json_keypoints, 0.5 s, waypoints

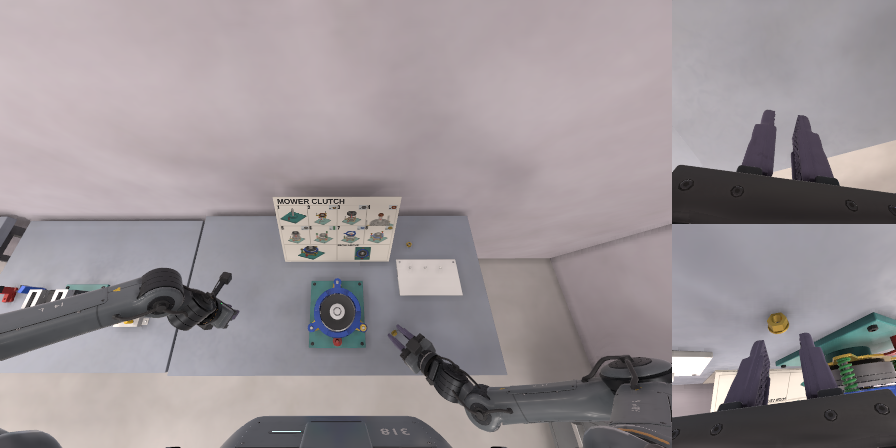R 171 -208 43, 51 46 -73, -66 75 1, 32. L 238 326 157, 0 0 -100, -50 -87 0, 20. Base. Head 0 67. Camera 218 0 901, 39 0 -92, 0 -100 0
{"right": {"points": [109.1, -262.3, 130.6, 187.8, -227.3, 43.1, 153.4, -187.9, 43.6]}, "left": {"points": [238.5, 326.0, 277.3, 228.1, 308.7, 157.3, 248.3, 343.7, 157.3]}, "base": [0.0, 0.0, 0.000], "head": [-0.001, 1.169]}

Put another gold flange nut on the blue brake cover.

{"right": {"points": [107.8, -264.0, 105.5, 178.1, -215.8, 20.5, 164.8, -200.5, 20.6]}, "left": {"points": [239.4, 326.3, 277.6, 229.1, 308.9, 157.6, 249.4, 344.0, 157.6]}, "base": [-0.1, 0.0, 0.000]}
